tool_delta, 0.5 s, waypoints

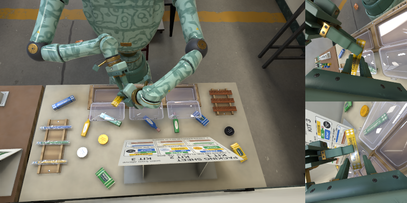R -85 746 434, 35 65 -67, -60 71 38, 40. L -93 745 396, -60 71 37, 60 71 -37, 20. Base. Camera 883, 5 89 45, 100 -6 0

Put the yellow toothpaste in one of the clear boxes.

R500501452 L500499499500500500490 B500500500
